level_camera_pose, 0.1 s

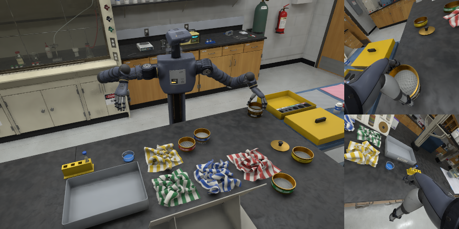R -331 676 1245, 0 100 0, -19 0 -98, 96, tips 15 -12 123, 21 106 124, 4 106 125, -13 107 122, -28 104 102. L 566 830 1405, -18 97 -19, -75 -1 66, 96, tips 15 12 123, 21 -103 124, 4 -103 125, -13 -99 122, -28 -97 106. Base. Camera 899, -3 52 85, 100 5 0
R417669561500600500481500402096t500500500i500500500m500500500r500500500l500500500 L642707601482597481425499566096t500500500i500500500m500500500r500500500l500500500 B500500500

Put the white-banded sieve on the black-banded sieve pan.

L642708601482597481425499566085t500462504i499521503m500513500r501505501
